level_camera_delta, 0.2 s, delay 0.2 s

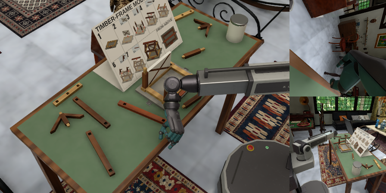R 90 1121 674, -50 76 -41, 63 0 -78, 21, tips 15 20 122, 15 76 123, 6 36 87, -9 31 78, -19 32 70. Base. Camera 1188, 0 78 63, 100 0 0

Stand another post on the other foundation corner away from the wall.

R500500488501500500500t500500500i500500500m500500499r500499499l500500501 B488378501
